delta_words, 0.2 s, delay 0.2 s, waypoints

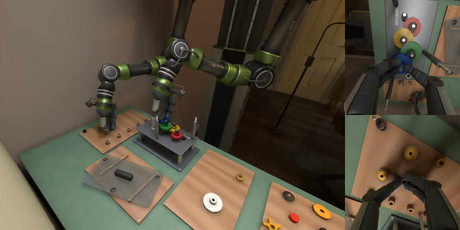R -260 443 570, 0 100 0, 8 0 100, 4, tips 0 -11 145, 12 10 146, -12 10 146. L -18 330 521, 1 100 1, -62 2 -78, 7, tips 0 12 145, 12 -11 146, -12 -13 146. Base. Camera 459, 3 53 85, 100 -6 0

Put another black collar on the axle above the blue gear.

R right 1 down 1 tipright 1 close 4t500506498i500496499m500496499 L down 1 ccw 1 open 6t500502500i500496500m500496500 B500500500
